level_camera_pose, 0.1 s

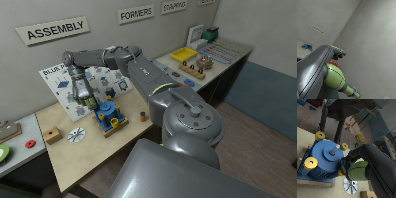R -268 468 417, 3 100 -8, 41 -8 -91, 0, tips 34 62 109, 23 57 123, 6 56 123, -10 43 55, -22 43 50. L -516 18 -209, -75 16 64, 66 29 70, 96, tips 15 12 123, 21 -106 124, 4 -106 125, -13 -107 122, -28 -104 102. Base. Head -65 45. Camera 1429, 0 71 70, 100 0 0
R433617354503600492541492409000t500500500i500500500m500500500r500500500l500500500 L371504198425516564566529570096t500500500i500500500m500500500r500500500l500500500 B500500500 E500500

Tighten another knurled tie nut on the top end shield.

R433614356503600493540492409000t500496501i500503500m499502500 L371504198425516564566529569096
